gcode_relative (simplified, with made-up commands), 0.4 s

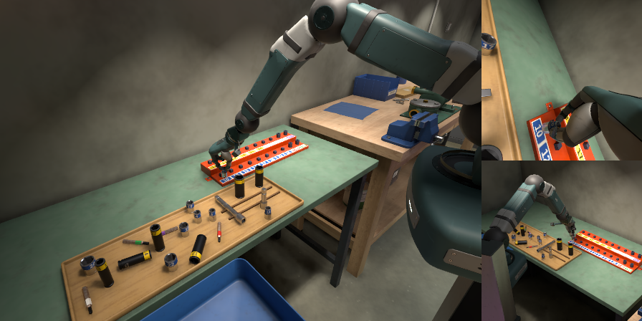R 707 -120 65, 1 -21 -98, 100 9 -1, 4, tips 15 32 124, 16 58 125, 7 44 65. Base. Camera 239 556 554, 44 -75 -49, -87 -49 -3

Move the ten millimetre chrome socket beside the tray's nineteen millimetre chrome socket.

G91 G1 X12.5 Y-4.7 Z6.5 A0.0 B0.0 C0.0 S0.0
M100 (index) 1.1 -0.8 -0.1
M100 (middle) 0.1 1.1 -2.1
